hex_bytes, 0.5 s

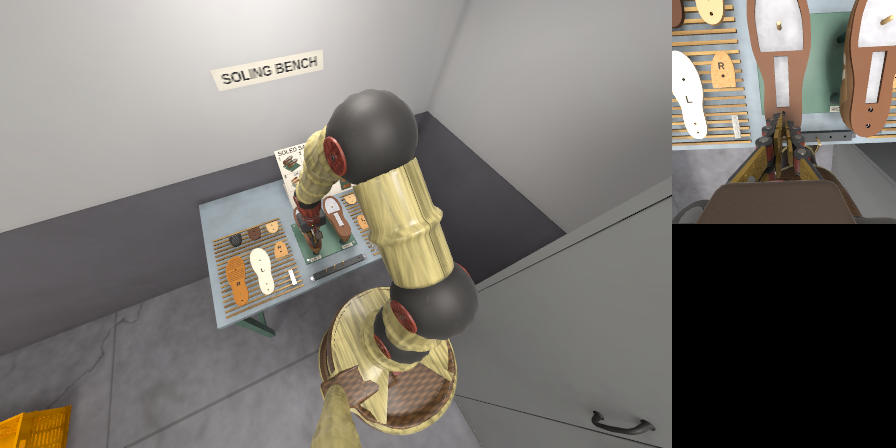R -84 800 425, 0 100 0, 91 0 41, 4. Base. Camera 955, 0 85 53, 100 0 0

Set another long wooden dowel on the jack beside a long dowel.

8008068047FA7F77FCDA2800800800
